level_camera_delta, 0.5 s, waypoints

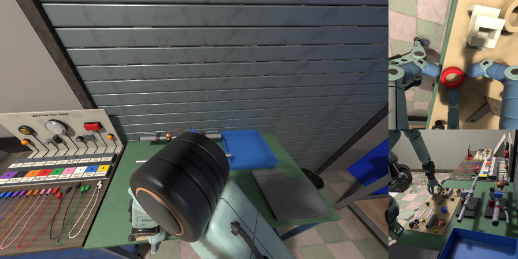R -146 731 153, 2 100 8, 17 -9 98, 44, tips 0 -30 133, 25 15 132, -26 15 132. Base. Camera 740, 0 64 77, 100 0 0

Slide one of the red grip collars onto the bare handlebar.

R500500500500499500488t500503500i493495500m507496500 B500500501
